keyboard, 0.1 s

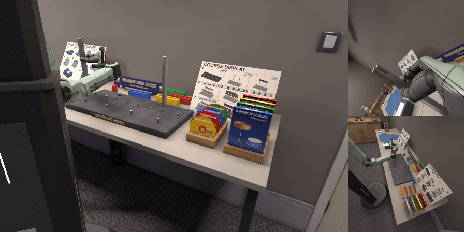R -484 235 1232, -98 0 21, 21 2 98, 14, tips 20 42 148, 30 74 150, 8 76 148, -14 51 67. Base. Camera 485, 2 41 91, 100 -4 0

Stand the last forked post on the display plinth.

> x14 B 10 0 -2.5
